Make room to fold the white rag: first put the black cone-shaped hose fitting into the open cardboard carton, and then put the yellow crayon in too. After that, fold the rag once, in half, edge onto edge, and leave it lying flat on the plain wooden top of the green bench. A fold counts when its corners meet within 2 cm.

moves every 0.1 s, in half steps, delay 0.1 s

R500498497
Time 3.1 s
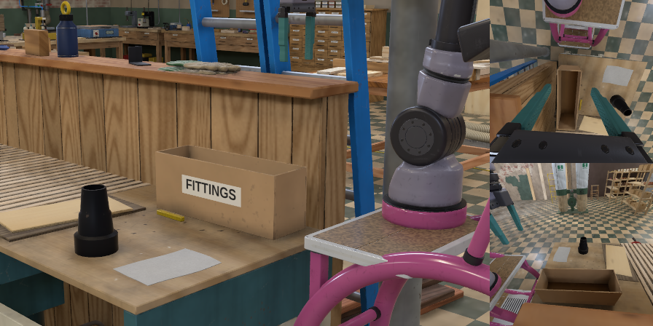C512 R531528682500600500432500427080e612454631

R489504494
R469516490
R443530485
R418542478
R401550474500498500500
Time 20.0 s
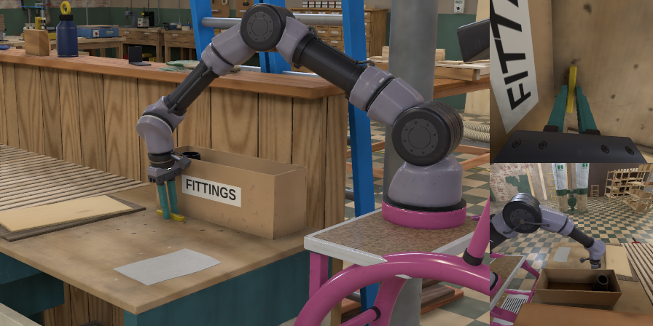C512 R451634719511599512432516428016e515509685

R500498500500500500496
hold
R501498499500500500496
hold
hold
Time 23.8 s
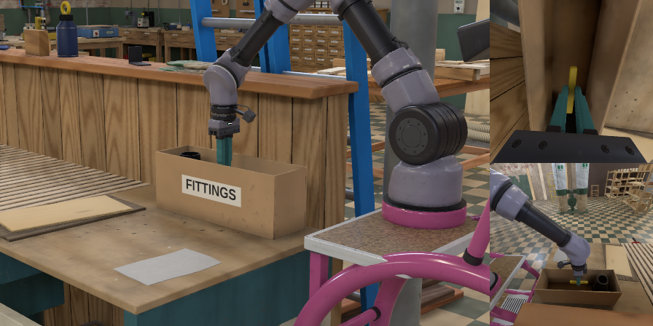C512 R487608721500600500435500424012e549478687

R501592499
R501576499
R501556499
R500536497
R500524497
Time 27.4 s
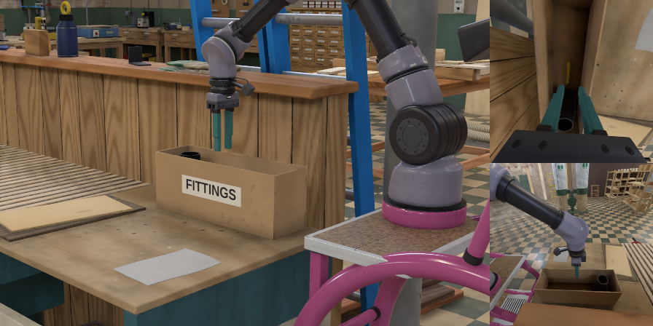C512 R485587716500600500433500425028e556469679

R469512385499504499540
R466526377500504500540
R468526375500504500540
R468526375500502500540
R466526374500502500540
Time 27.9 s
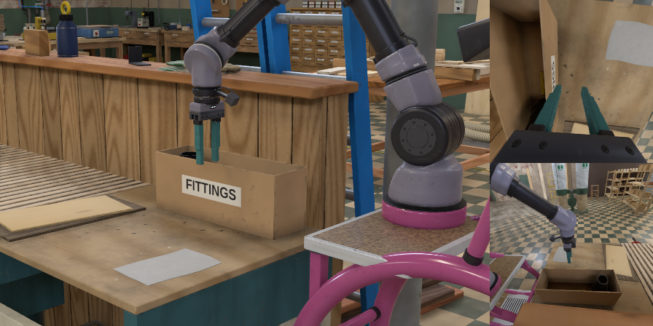C512 R477591687500600500431500428055e552468668

R466526377500504500500
R466526377
R468526375499502501500
R468524375499502501500
R468526378500504500500e458522457
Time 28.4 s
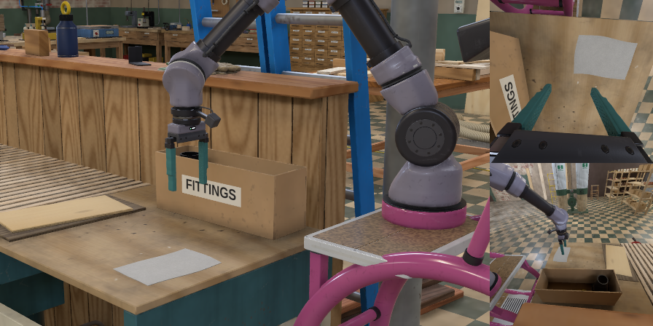C512 R468598656500600500429500429080e542471657

R467528381500504500500e455526457
R474544394
R478558417499502501500
R487562450
R495552477500502503500
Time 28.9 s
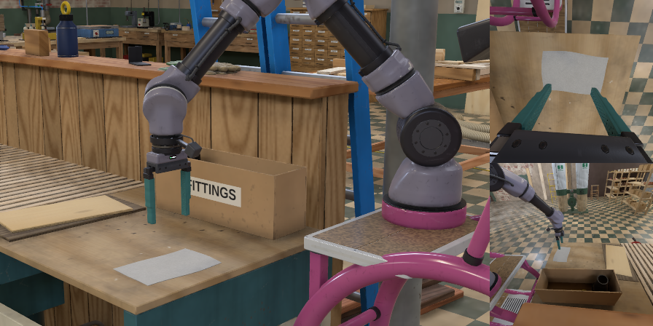C512 R460610630501600500428500431080e530478646

R500530494
R501510499500500500500
R501498501
hold
hold
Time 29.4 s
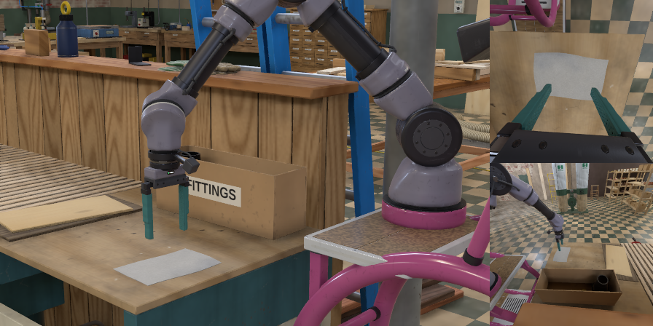C512 R460616628500600500427500431080e525482644

hold
hold
R504496502
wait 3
R503508500
R506520500
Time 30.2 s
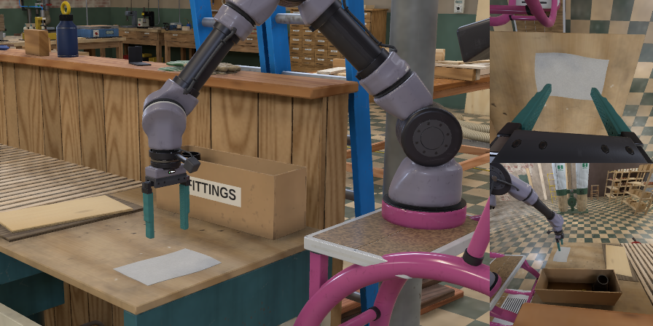C512 R460615629500600500427500431080e526482644

R506546500
R503566500
R503574500
R503562500
R501542499
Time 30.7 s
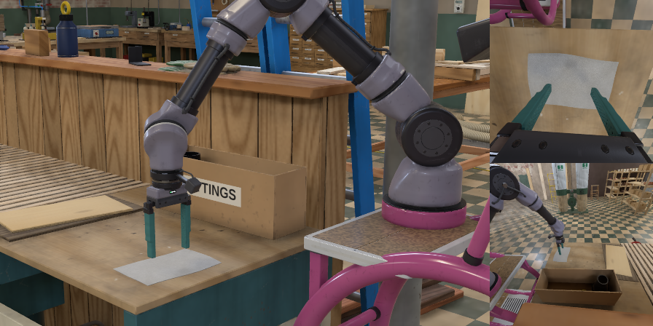C512 R461628629501600500427500431080e519489644

R501524499
R501510499
hold
hold
R503504500500500500493
hold
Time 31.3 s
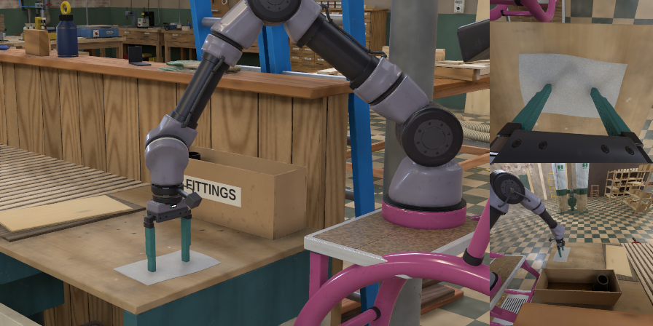C512 R461634629500600500427500431080e516492643

hold
R503504500500500500493
hold
R503504500500500500493
hold
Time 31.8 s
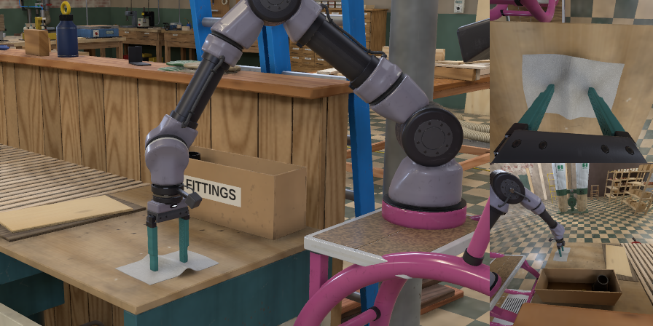C512 R461634629500600500427500431061e516492643

R503504500500500500493
hold
R503504500500500500493
hold
R503504500500500500493
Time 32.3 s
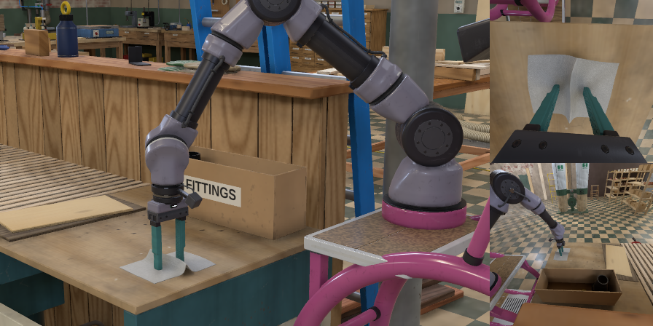C512 R461634629500600500427500431048e516492643

hold
R503504500500500500493
hold
R503504500500500500493
hold
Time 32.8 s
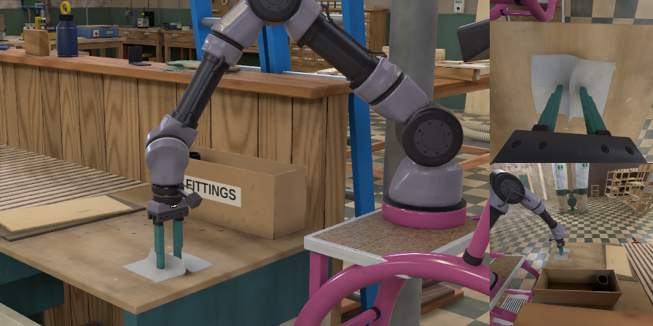C512 R461634629500600500427500431027e516492643

R503504500500500500493
hold
R503504500501500499493
hold
R501504499500500500494
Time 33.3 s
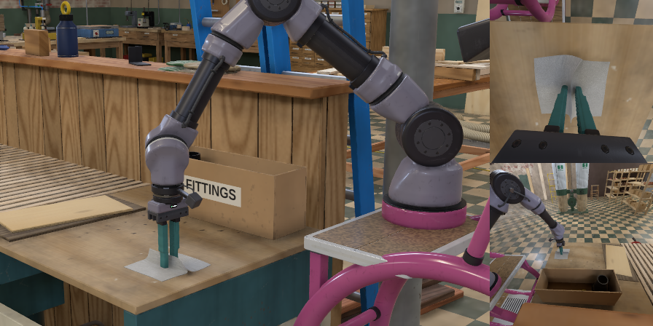C512 R461634629500600500427500431015e516492643

hold
R503504500500500500497
hold
R503504500500500500497
hold
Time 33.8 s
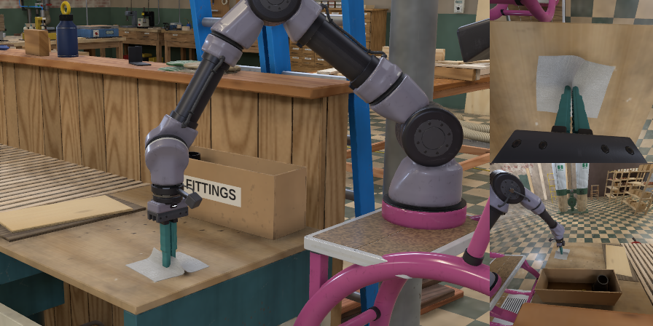C512 R461634629500600500427500431003e516492643

hold
R503504500500500500504
hold
hold
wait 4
R503482500
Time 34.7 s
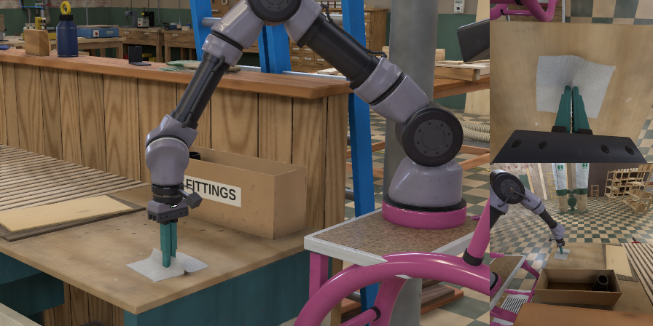C512 R461634629500600500427500431003e516492643

R506458503
R514436509
R522432518
R529432525
R535436530
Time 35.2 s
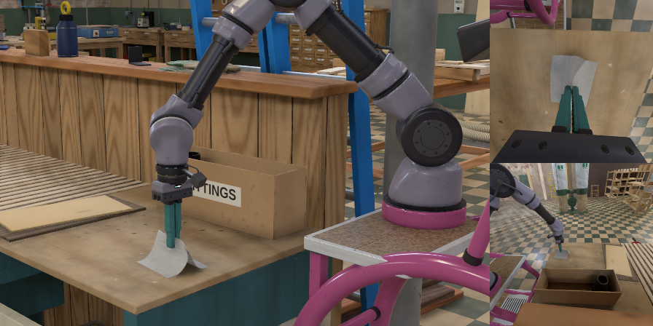C512 R464622631500600500427500431003e523485645

R534442529
R529454525
R516472515
R507488505
hold
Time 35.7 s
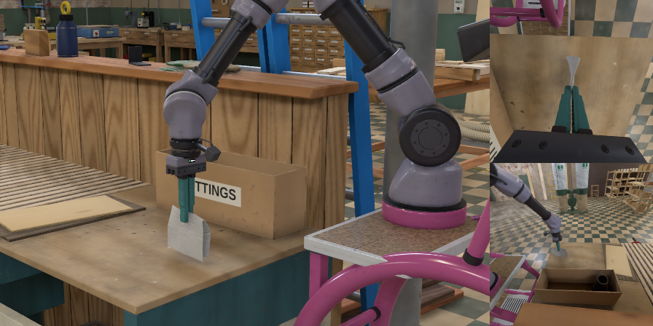C512 R470611637500600500427500431003e534475648

hold
hold
hold
hold
R500498497
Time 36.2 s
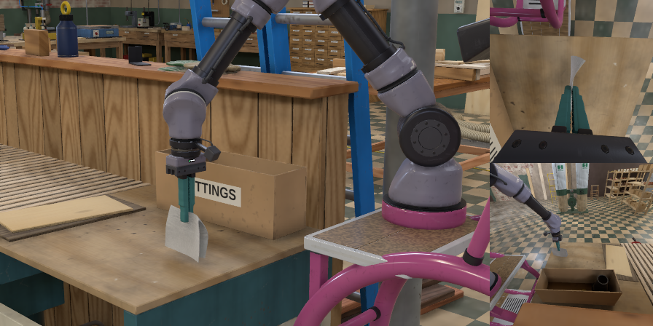C512 R470611637500600500427500431003e534475648

hold
hold
hold
hold
hold
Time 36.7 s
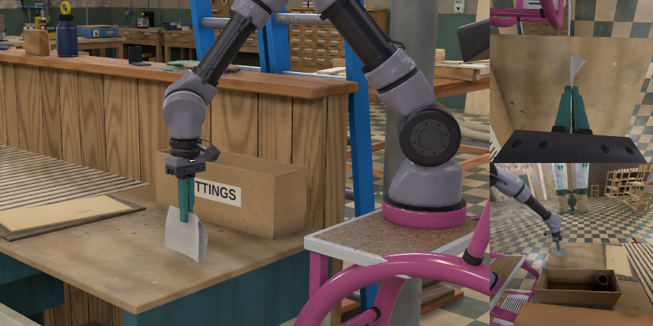C512 R470611637500600500427500431003e534475648

R491506490506500495500
R480512478512500489500
R472518469516502482500e448542461
R472520469518500481500
R472524472519500480500
